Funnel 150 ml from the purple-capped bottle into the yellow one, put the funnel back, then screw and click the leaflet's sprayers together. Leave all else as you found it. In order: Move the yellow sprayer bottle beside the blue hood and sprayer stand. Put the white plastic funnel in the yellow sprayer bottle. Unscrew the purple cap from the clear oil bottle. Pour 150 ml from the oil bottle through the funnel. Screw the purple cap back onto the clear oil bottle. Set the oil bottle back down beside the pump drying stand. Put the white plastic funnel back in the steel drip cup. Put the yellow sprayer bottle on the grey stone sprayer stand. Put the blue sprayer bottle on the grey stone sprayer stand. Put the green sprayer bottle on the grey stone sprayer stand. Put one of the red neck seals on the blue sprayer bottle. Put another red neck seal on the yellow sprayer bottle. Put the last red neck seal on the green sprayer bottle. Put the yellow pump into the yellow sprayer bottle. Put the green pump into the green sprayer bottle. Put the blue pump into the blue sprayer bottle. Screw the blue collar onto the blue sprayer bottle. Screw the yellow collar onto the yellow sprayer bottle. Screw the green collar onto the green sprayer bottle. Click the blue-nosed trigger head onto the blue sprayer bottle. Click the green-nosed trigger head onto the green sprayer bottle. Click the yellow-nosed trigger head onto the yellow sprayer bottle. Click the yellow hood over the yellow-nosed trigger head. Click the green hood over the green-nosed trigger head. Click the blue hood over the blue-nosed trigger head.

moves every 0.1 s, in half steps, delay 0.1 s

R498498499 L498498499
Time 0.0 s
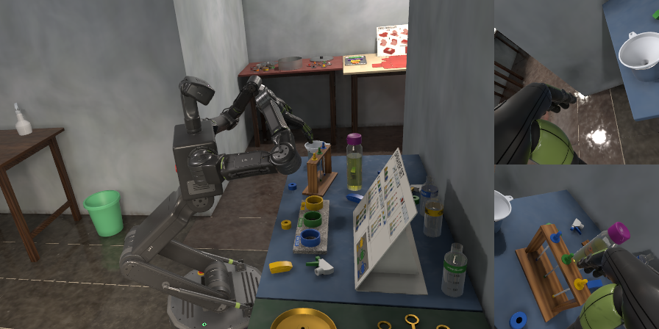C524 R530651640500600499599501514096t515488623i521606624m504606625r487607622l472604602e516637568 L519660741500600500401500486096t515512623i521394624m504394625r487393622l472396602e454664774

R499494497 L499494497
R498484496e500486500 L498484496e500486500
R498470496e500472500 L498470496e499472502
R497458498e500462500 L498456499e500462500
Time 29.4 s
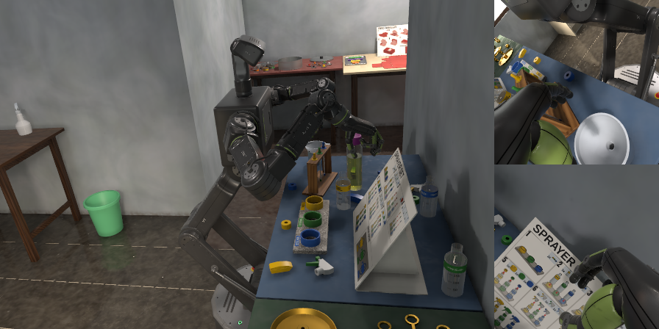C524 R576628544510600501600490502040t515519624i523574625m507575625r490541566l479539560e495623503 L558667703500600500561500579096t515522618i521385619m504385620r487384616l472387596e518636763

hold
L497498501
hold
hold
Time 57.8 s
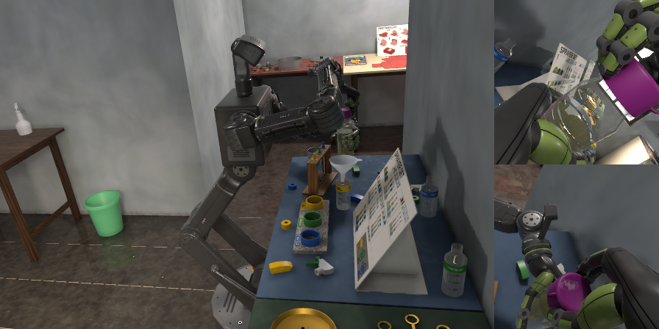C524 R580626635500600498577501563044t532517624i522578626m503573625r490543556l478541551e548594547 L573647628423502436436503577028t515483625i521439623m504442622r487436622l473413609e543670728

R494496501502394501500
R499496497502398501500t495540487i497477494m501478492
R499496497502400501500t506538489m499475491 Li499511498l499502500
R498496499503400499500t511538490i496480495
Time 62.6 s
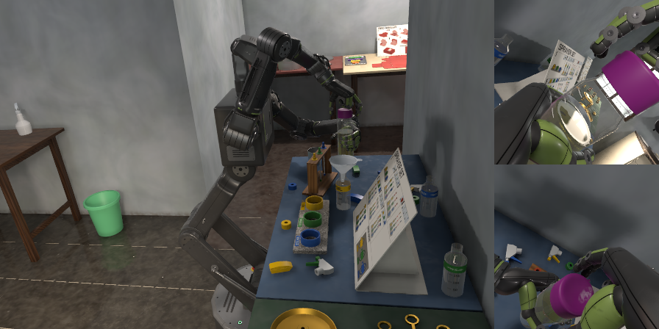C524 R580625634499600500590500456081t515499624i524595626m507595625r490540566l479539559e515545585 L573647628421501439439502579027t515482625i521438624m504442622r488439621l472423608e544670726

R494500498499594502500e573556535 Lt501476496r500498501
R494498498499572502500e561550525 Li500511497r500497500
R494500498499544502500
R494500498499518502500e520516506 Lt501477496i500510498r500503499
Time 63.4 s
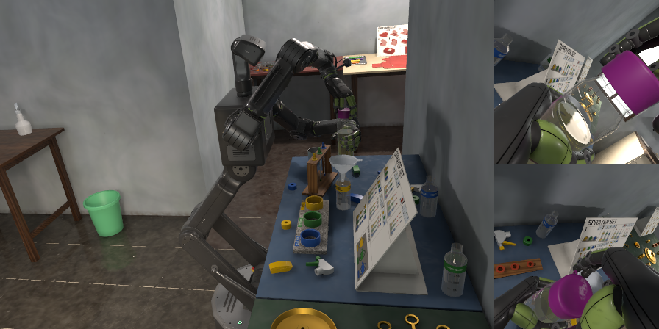C524 R579625634499600499544499410081t515499624i524595626m507595625r490540566l479539559e531557593 L573647628421501439439502579027t515481625i521438624m504442622r487439621l472423608e544670727

R503498502e509510501
R503496502t500510500i500489500m500488500e511512498 Li499511497r500498500
Rt500508500i500489500m500488500
R498498499t500508500i500489500m500488500 Li500510498r500502499
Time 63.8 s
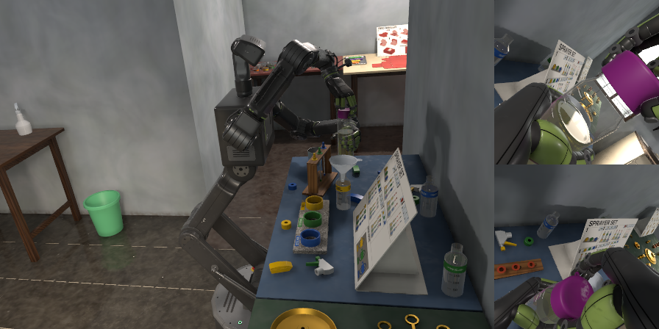C524 R580625635499600499544499410055t515512625i524583626m507581625r490540566l479539559e533558593 L573647628421501439439502579026t515481625i520439623m504442622r488436622l472423608e544670727

Rt500497500i500500499m500495500 Lr500506498l499503501
Rt501515498i499495499m499495498r500500499l500500499
Rt502532493i499488498m499488496r500500497l500500497 Li499512496r500499500
Rt504542488i499482497m499483494
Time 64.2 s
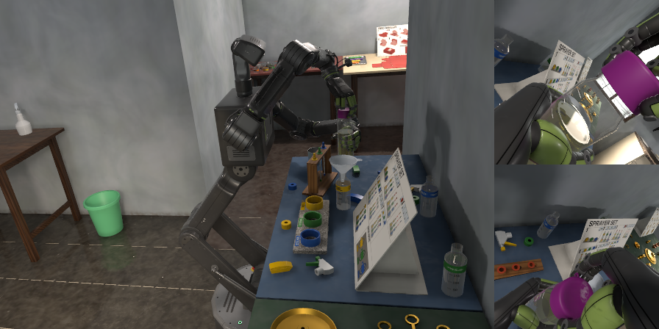C524 R580625635499600499544499410050t515513625i523579625m506577625r490540565l479539559e533559593 L573647628421501439439502579027t515482625i521438623m504442622r487439621l472422609e544670727

Ri499482497m499482494r500500497l501500497
R497496498501486498500t504542487i499478496m499477493r500500497e506504485 Li500509498r500504499l500503500
R497496498501466498500l500500498e517510458
R498498496500438500500t503541486r500500497l500500498e535528424 Li500510498r500501500
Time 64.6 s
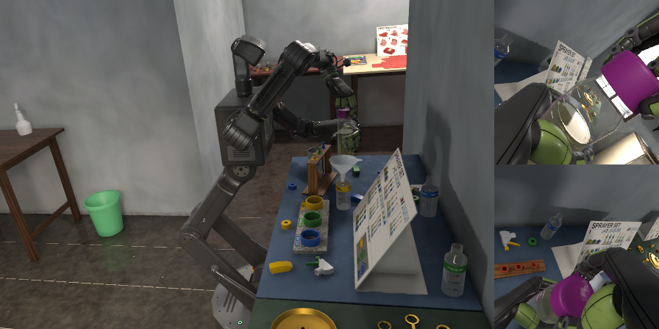C524 R580625635499600499550499414047t515515625i523578625m506577625r490540561l479540555e533559591 L573647628421501439439502579026t515481624i520439623m504442622r487438621l472422609e544670726

R499498494500412500500e542542400 Lr500498501l500504500
R499496494501398498500m500479493r500501497l500501498
R498496496501394498500
R497496498499392497500
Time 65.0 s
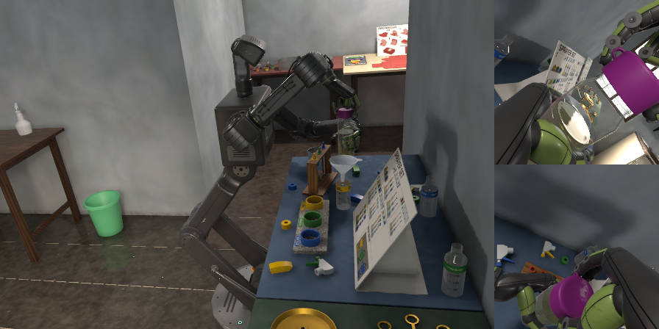C524 R580625635498600500593501463047t515514624i523577625m507576625r491540558l479540553e540565572 L573647628421501439439502579027t514481624i520438623m504442622r487436622l472422608e544670726

R497496498499394497500r499501499l500501498 Li500512497r500501500
R499496497499394497500e503558410
R501496496501398498500
R501496496501400498500r500501499
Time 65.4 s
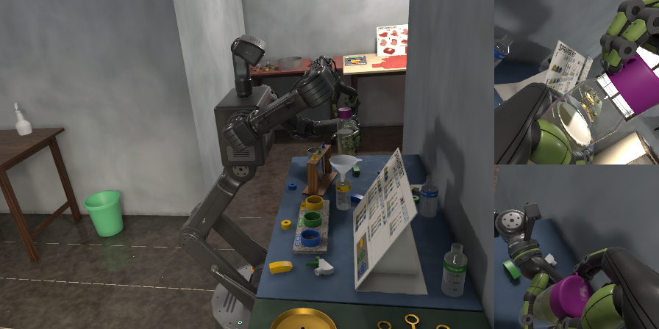C524 R580625635498600498591503541047t515514624i524577625m507576625r490541557l478541551e541576551 L573647628421502439439502579027t514481624i521438623m504442622r487437622l472422608e544670727

R501498496502404497500e512566462 Lr500499500
R501498498504406498500e515558481
R500498500503406499500 Li500511497r500501499
R500498500503402499500 Li500510498r500503499
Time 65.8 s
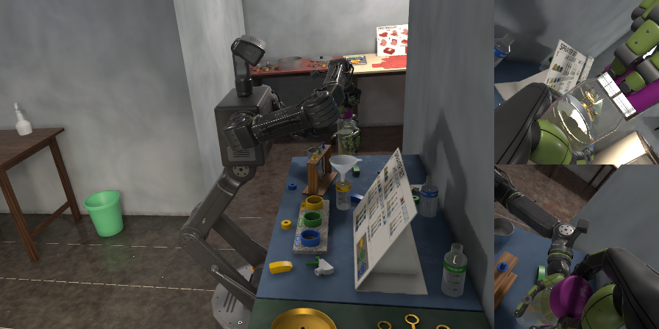C524 R580625634499600498543503590047t515514624i524577625m507576625r490542556l478541551e544589543 L573648628421502439439501579027t516481624i520438623m504442622r487436622l471424608e544670727

R500498500503398499500 Lr501504499
R500498500503394502500e538540565
R499498502503392502500 Lr500499500
R497498501503392502500 Li500511497r499495502l501503500
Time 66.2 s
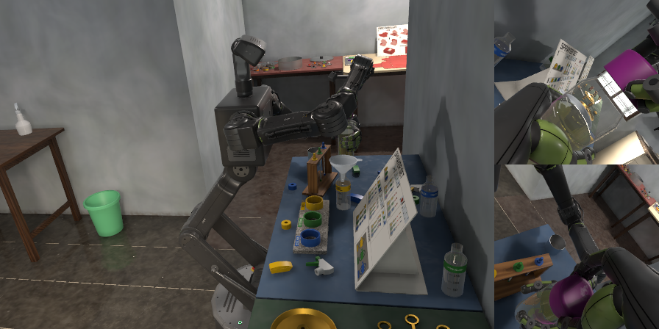C524 R581625634500600498468502595047t515515624i524578625m507576625r490542556l478541551e551600552 L573648628421501439439500579027t517481624i520436624m504442622r488440621l471424608e544670727

R496500502501392503500e523490608 Lr500498500l501502500
R496500502501396503500e508460605
R494496501501418503500e497454585 Lt498478496i500512497r500503499
R494496498501440503500e489450565 Lr500504499
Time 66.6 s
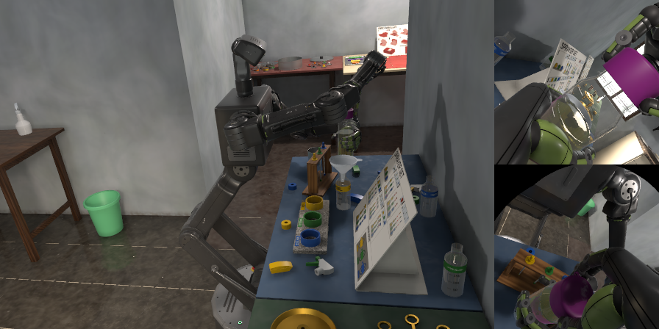C524 R581625635500600499411500546047t515515624i524578625m507576626r490542556l478541551e556598573 L573648628421500439439500579027t517481624i520437623m504442622r488438621l472425608e544670727

R495498497502464501500e489456541
R497496498500486500500 Lt497478496r500499500
Lr500495502l501503500
hold
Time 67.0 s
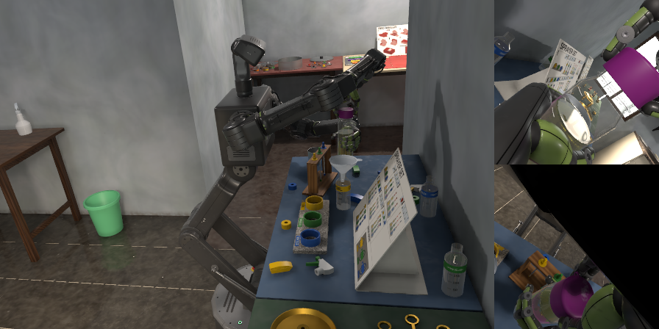C524 R581625635500600499403500526047t514515624i524578625m507577626r490542556l478541551e554590581 L573648628421500439439500579026t516481624i520437623m504442622r488439621l472425608e544670727

Rt504538490i498482497m498480493r500501500 Li501511498r500501500l501502500
Rt501518497i499492499m499490498
Rt500499500i500501500m501500500r500499500
Rt500497500i501502500m501502500r500499500
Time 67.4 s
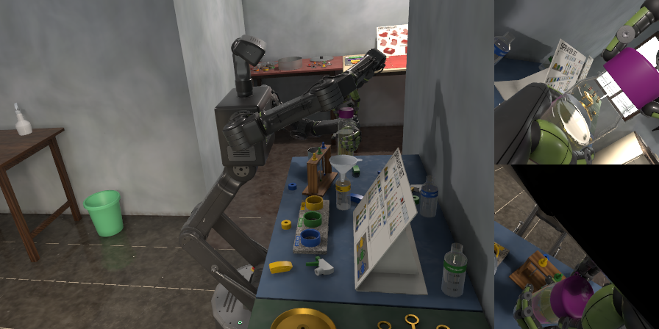C524 R581625635500600499403500526049t514514624i523579625m507578626r490543556l478541551e554589581 L573648628421500439439500579027t516481624i521436624m504442622r488438621l472425608e544670727

Rt500495500i501503500m500504500 Lt497478497i499513496r500499500l500501501
Rt500487499i500511500m499511499r500499502l500499502 Li499514496r500497501l500502500
Rt501485500i500517500m499518499r500499506l500498505
Rt501490500i499517499m499514499 Li500512497r500502499l500502500
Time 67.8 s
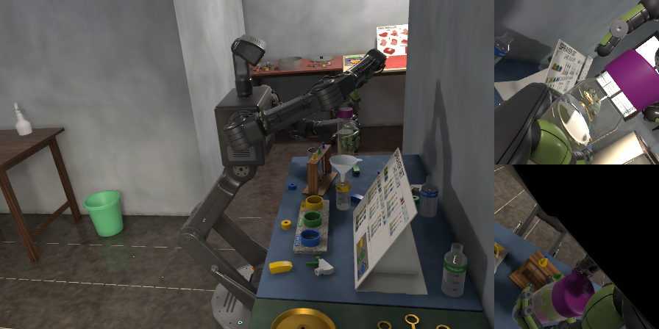C524 R581625635500600499404500526068t514505624i524589626m507587626r490541557l478541552e554590581 L573647628421500439439501579027t514482625i520438623m504442622r488437622l472423608e544670727

Ri500507499m500505499
Ri500496500m500499500r500500502l501500502 Lt501476496i500512497r500501500l500503501
Rt500501500m500498500r500500502
R497498498500514500500r500500502l500500502
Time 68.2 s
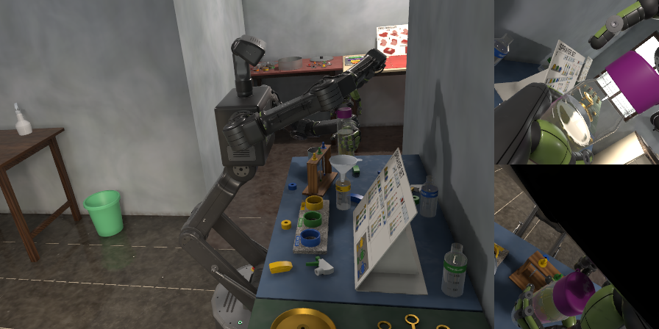C524 R581625635500600499404500526083t515498624i524597625m507596625r490541563l479539556e554590581 L573647628421501439439502579027t513482625i520438623m504442622r488437621l472422608e544670727

R497498498500536500500i500498500m500499500r500500502l500500502 Lt502477496r500498500l500503500
R496498495500562500500i500499500r500500502e492492434
R496498495500586500500l500500502
R496498495501598498500e479498396 Li500511497r500505498l499503501
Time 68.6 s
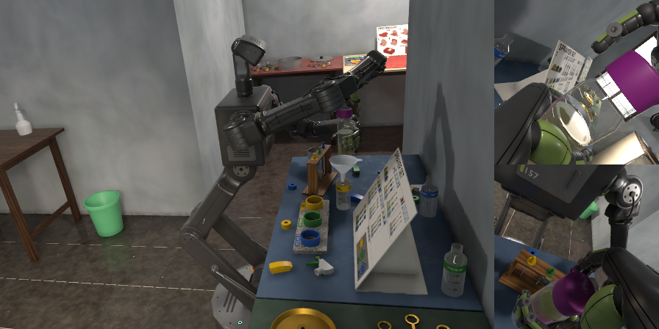C524 R581625635499600498418501557080t515499624i524594625m506595625r490541565l478539558e553589573 L573648628421501439439502579027t513481624i520438623m504442622r488436622l472422608e544670727

R495498497501600498500
R496496499503602499500e458470413
R496496499503604499500l501500500 Li500512497r500499501
R496496499501602498500e439432451
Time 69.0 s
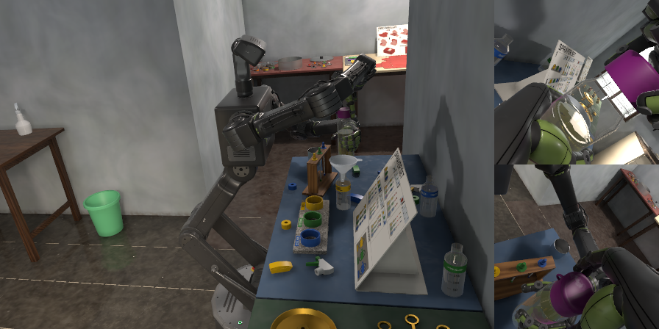C524 R580625634499600498480501598080t515499624i524594625m506595625r490541566l478539560e547585553 L573647628421501439439502579027t514481624i520438623m504442622r488439620l471422609e544670727

R496498499501600498500
R494496501501586498500e437414503 Lt502477496r500498501l500503500
R497496501503566499500
R498498499501538498500
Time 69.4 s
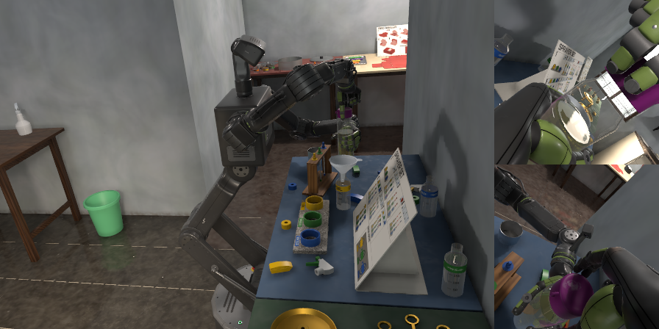C524 R580625634499600499546501589080t515499624i524594625m506594625r490541566l479539560e533569547 L573647628421501439439502579026t514481624i521438623m504442622r488437622l472422609e544670727

Lt502478497i500511498r500502499
R498498499500502500500
hold
Lt502477496i499514495r500499501l499503500
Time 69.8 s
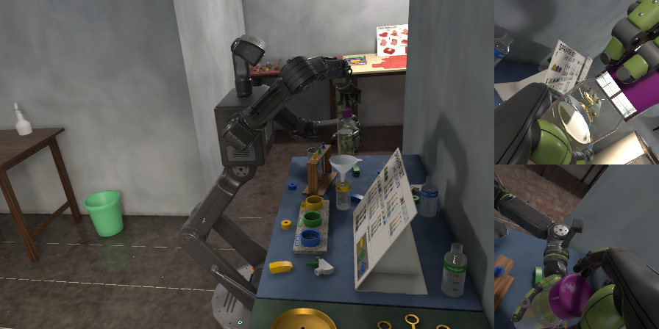C524 R580625634499600499556501583080t515499624i524594625m506595625r490541566l479539560e529563549 L573647628421501439439502579028t515482625i521437624m504442622r488438621l472422609e544670727

hold
Li500513496l499503500
R496498499 Li500509498r500501499
R496498499
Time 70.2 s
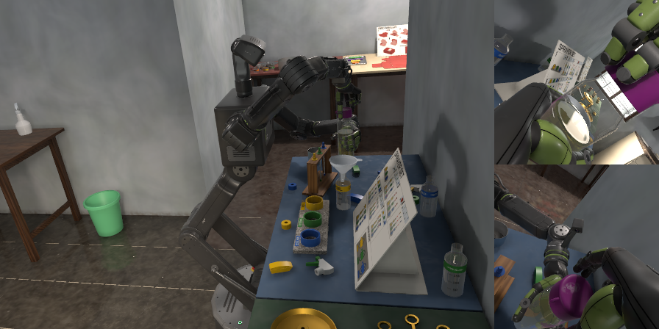C524 R580625634499600499556501583080t515499624i524594625m506595625r490541566l479539560e529563549 L573647628421501439439502579026t515481624i521439623m504442622r487437622l472423608e544670727

Li500511497r500498500l499504501
Li500512497r500499501
Lt502478497i500511498r500504499l499503500
R496496499t500510500i500492500m500491500
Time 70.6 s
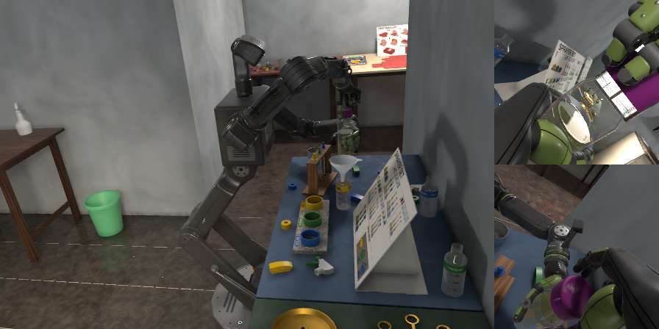C524 R580625635499600499556501583080t515499624i524594625m506594625r490541566l479539560e529563549 L573647628421501439439502579026t515481624i521438623m504442622r487436622l472423609e544670727

R494496498t500514500i500488500m500488500e495492504 Lr500501499l500502500
R491494499t500513500i500488500m500488500e493492503 Lt501476496i500514496r500494502l500504500
Rt500512500i500488500m500488500
Rt500510500i500488500m500488500 Lt501477496i499512496r500502499l499502500
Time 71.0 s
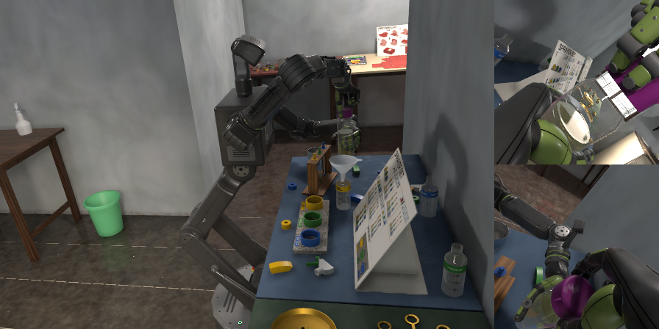C524 R579625635499600499556501583054t515513624i524582625m506582625r490541566l479539560e528562550 L573647628421501439439502579027t515482625i521438624m504442622r487436622l472424608e544670727

Rt500499500i500494500m500498500 Li499511497r500506498l499503501
Rt501517498i499494499m500494498r500500499l500500499
Rt502534492i498488497m499487496r500500497l500500497 Li500511497r500499501
Rt504543487i498482496m499482494 Li500512497r500495502l500503500
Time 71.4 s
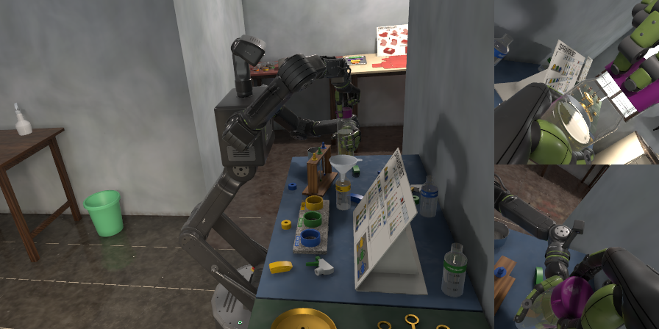C524 R579624635499600499556501583049t515514624i524578626m506578625r490541565l479539559e528562550 L573647628421501439439502579027t515481624i520438623m504442622r487439621l472423609e544670727

Rt503540488r500500497l501500497
R497498498500494500500t504541486i498478495m500478493r500500497l501501498 Lt501477497i500510498r500500499l500502500
R498498496500476500500t503541486l501501498
R498498496500454500500r500500497l500500498 Li500511497r500504498
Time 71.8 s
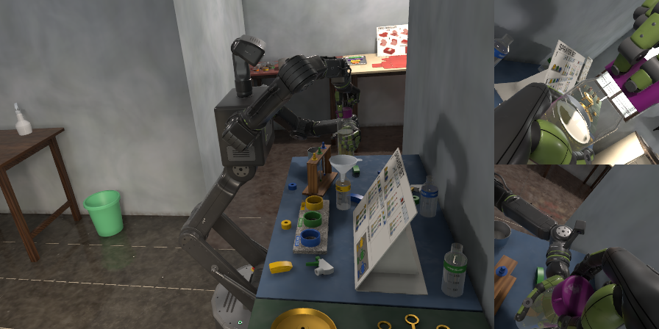C524 R579624635499600499552502585047t516516624i524578625m506578625r490541561l479540555e529562549 L573647628421501439439502579027t515482625i521437624m504442622r487436622l472423609e544670727

R501498496500430500500e557580484 Lr501504499
R501498496500414500500r500501497l500500498
R499500497502404501500e562580526 Li500512497r500499501l500503500
R497500501502402501500
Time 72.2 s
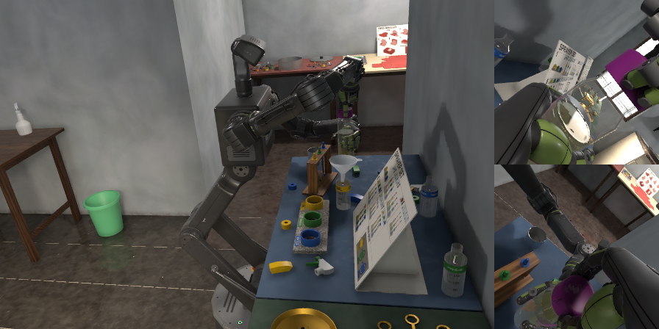C524 R579624634499600499501501600047t516516624i524578625m506579625r491541558l479540553e540578546 L573648627421501439439501579027t515482625i521438623m504442622r488439620l472423609e544670727

R497498501500402500500r499501498l500501499e552548572 Li500511497r499497501
R497498501500404500500
R497500501500404500500e535528594 Lr500501499
R496500499500408500500r500501499l500501499 Lr501503499
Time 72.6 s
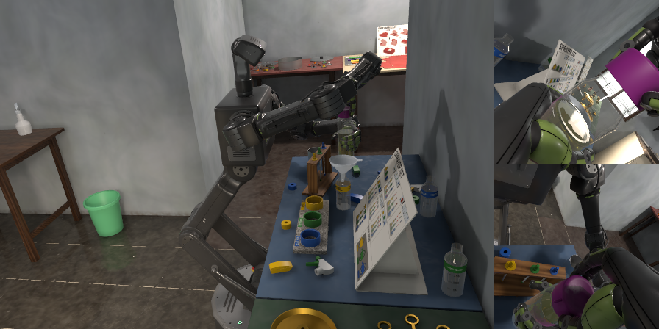C524 R580624634499600500434500576047t516516624i524578625m506579625r490542556l479541552e551589560 L573647628421501439439501579027t515482625i521438623m504442622r487437622l472423608e544670727

R496500499500426500500
R496500499499450502500e505504559 Li499512497r500501500
R497498498497476501500 Lr500499501
hold
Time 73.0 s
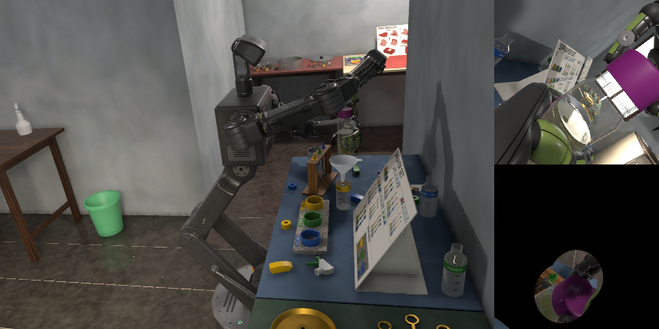C524 R579624635498600500407498536047t515516624i524578625m506579625r490543556l478542551e554592576 L573648628421501439439501579027t515482625i520438623m504442622r488439621l472423608e544670727

R497500498 Lr500498501
hold
hold
Li500512497r500501499
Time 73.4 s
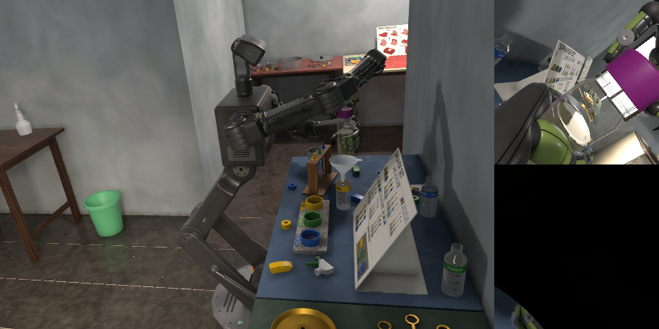C524 R580624634498600499407499536047t515516624i524578625m506579625r490543556l478542551e554591577 L573647628421501439439502579027t515482625i520438623m504442622r488436622l472423608e544670727

R496494499
R497490498 Lr500502499l499502501
R497488498 Lr500503499
R497486498
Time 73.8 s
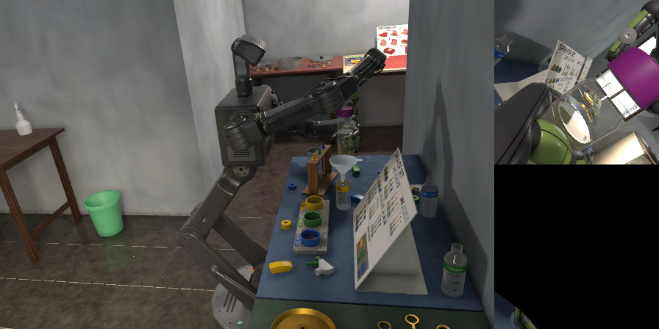C524 R580623635499600499407499536047t515516624i524578625m506579625r490543556l478542551e554591578 L573647628421501439439502579027t515482625i520438623m504442622r488438621l471422609e544670727

R497486498 Lr500499501l500503500
R497486498 Lr500497501
R496486499
R496486499 Lr500501499
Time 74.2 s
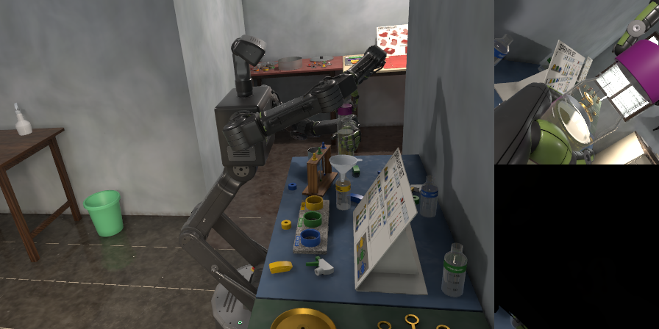C524 R580620635498600499407499536047t515516624i524578625m506579625r490543556l478542551e554590579 L573647628421501439439502579027t515482625i520438623m504442622r488437622l471423609e544670727

R497486498 Lr500504499
R498486496e495490507
R497486498e493484507 Lr500500501l500503500
R496486499501500498500e494486505 Li500513497r500496501
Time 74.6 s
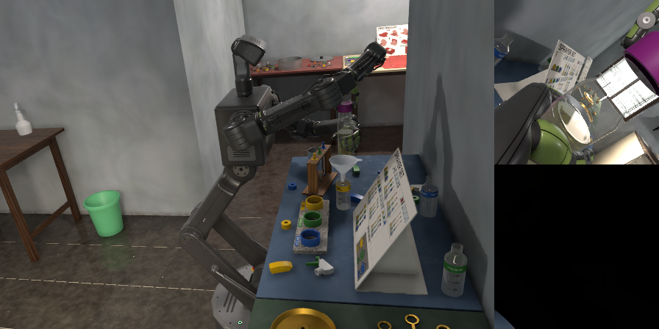C524 R580618635498600499407499536047t515516624i524578625m506579625r490543556l478542551e553588580 L573647628421501439439502579027t515482625i520438623m504442622r488439621l471423609e544670727

R495486497e497488505
R495486497e495486507
R497486498e493484510 Li500512497r500505498
R497488498e495484511
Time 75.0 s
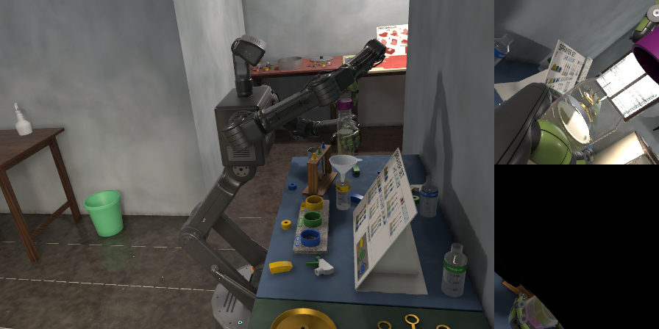C524 R580615635499600499407499536047t515516624i524578625m506579625r490543556l478542551e552585580 L573647628421501439439502579028t515482625i520437624m504442622r488435622l472423608e544670727

R497492498
Lt501476496i500513496r500498501l500503500
hold
hold
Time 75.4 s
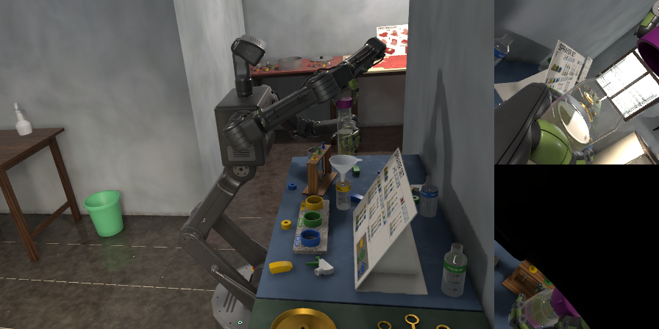C524 R580614634499600499407499536047t515516624i524578625m506579625r490543556l478542551e551582581 L573647628421501439439502579027t515482625i520438623m504442622r488438621l472424608e544670727

Li500511498r500502499
hold
hold
R497500498 Li500513496r500499501l500504501
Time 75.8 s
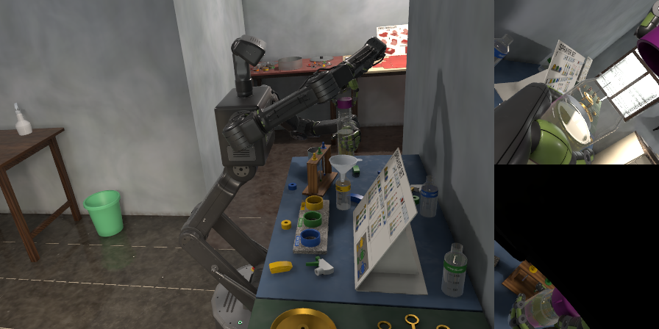C524 R580614634499600499407499536047t515516624i524578625m506579625r490543556l478542551e551583581 L573647628421501439439502579028t514482625i520437624m504442622r488439620l472424608e544670727

hold
hold
Li500511497r500501500l500502500
R496498495
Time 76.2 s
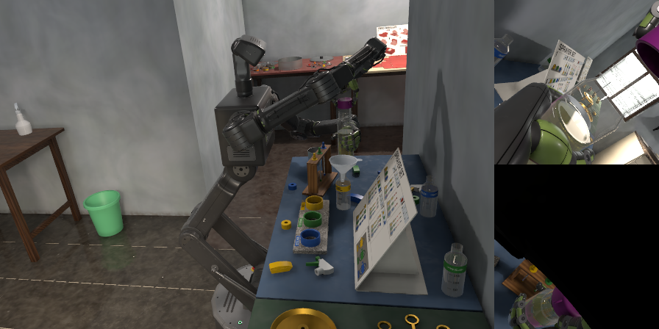C524 R580614634499600499407499536047t515516624i524578625m506579625r490543556l478542551e551583581 L573647628421501439439502579027t515482625i521438623m504442622r488438621l472423609e544670727

R495500482500512500500 L501500491505500493500r500498501l500503500
R495502468500526500500e501510442 L507506483509500487500
R495504448500542500500 L515514467520500475500
R495506436500552500500 L523522453529500464500
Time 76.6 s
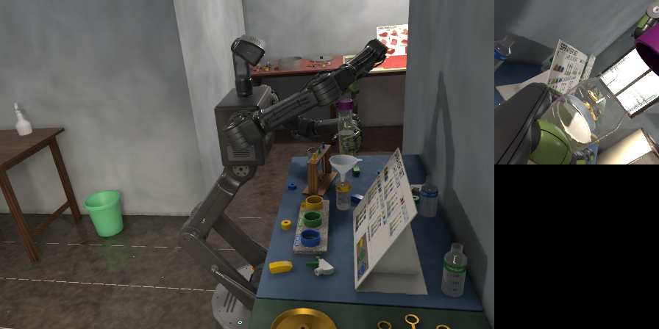C524 R580615630499600499412500548047t515516624i524578625m506579625r490543556l478542551e551583575 L574649626421509439439502579027t515482625i521438623m504442622r488436622l472423608e546669726

R494506431500558500500 L528524444535500456500i500510498r500501499l500502500
R493508429502560501500 L530528443536500452500
R491508431503560499500 L528528444534498453500
R491506431501562498500 L523526448532498457500t502477496i499513496r500501500l499504501
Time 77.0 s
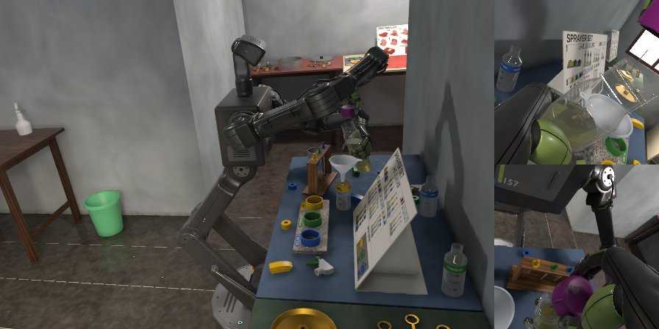C524 R579617615498600499441499581047t515516624i524578625m506579625r490543556l478542551e546584551 L581658614430547446440501580027t514482625i521437624m504442622r488437621l472422608e557662719

R494506431500560500500 L517516461525498466500
R494506431500560500500 L510508475516500477500i499511497r500503499l499503501
R494508431500560500500 L505502489508500488500r500501499
R493508432500560500500 Li500511497r500498501l500503500
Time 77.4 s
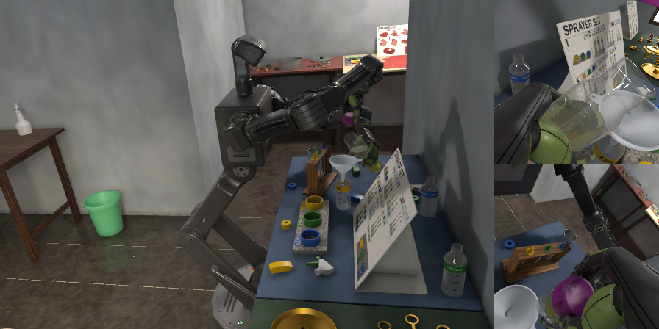C524 R579619600499600500483500599047t515516624i524578625m506579625r490543556l478542551e533586530 L585662606442568455440501580027t515481625i520438623m504442622r488438621l471423609e565656711

R493508432500560500500e428500443
R495506433500560500500 Li500511498r500502499l500502500
R495506433498560499500 Lr500501499l500502500
R495508433498560499500
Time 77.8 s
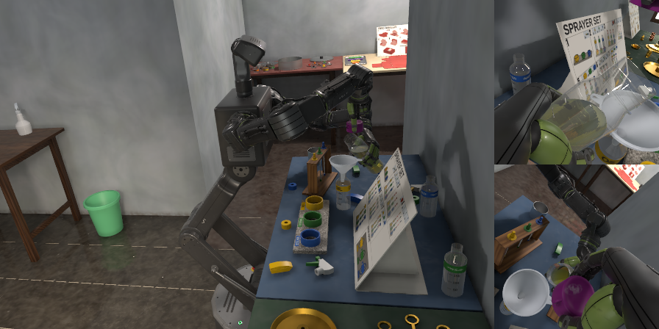C524 R578621585499600500529500596047t515516624i524578625m506579625r490543556l478542551e517587517 L586663606442568455440501580027t515481625i520437624m504442622r488438621l472423609e565656711

R495506433500560500500 Lt500477496i500514496r500499501l500503500
R496506432500562500500e436504473 Li500513496r500503499
R495508433500560500500e441504479
R494508435500560500500e446508483 Lr500498501l500503500
